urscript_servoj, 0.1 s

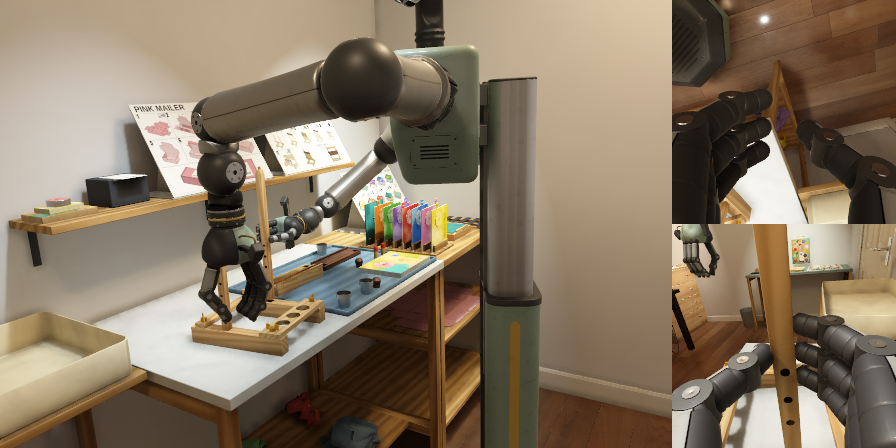R joints 35 60 -77 95 5 45 140, 498 -122 217, 25 97 0, 97 -25 -1, 12, tips 0 -16 144, 23 14 146, 0 14 147, -23 15 146. L joints 124 84 -131 120 -82 -1 -10, 378 444 236, 0 -1 -100, 71 71 0, 18, tips 0 19 145, 23 -18 147, 0 -17 146, -23 -18 147. Torso joints 857. Base. Camera 48 1250 560, 18 -96 -21, -98 -17 -6
servoj([0.6112, 1.0484, -1.3382, 1.6570, 0.0922, 0.7913, 2.4518]) # right
rq_move(230) # right
set_thumb([0.000, -0.016, 0.144]) # right
set_index([0.023, 0.014, 0.146]) # right
set_middle([0.000, 0.014, 0.147]) # right
set_ring([-0.023, 0.015, 0.146]) # right
servoj([2.1661, 1.4704, -2.2928, 2.0964, -1.4255, -0.0118, -0.1792]) # left
rq_move(218) # left
set_thumb([0.000, 0.019, 0.145]) # left
set_index([0.023, -0.018, 0.147]) # left
set_middle([0.000, -0.017, 0.146]) # left
set_ring([-0.023, -0.018, 0.147]) # left
set_torso([0.857])
set_base([0.000, 0.000, 0.0000])

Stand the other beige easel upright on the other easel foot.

servoj([0.5945, 1.0429, -1.3344, 1.6511, 0.1070, 0.7816, 2.4492]) # right
rq_move(255) # right
set_thumb([0.000, 0.004, 0.135]) # right
set_index([0.023, 0.002, 0.142]) # right
set_middle([0.000, 0.002, 0.142]) # right
set_ring([-0.023, 0.002, 0.141]) # right
set_thumb([0.000, 0.018, 0.145]) # left
set_base([0.000, 0.000, -0.0002])
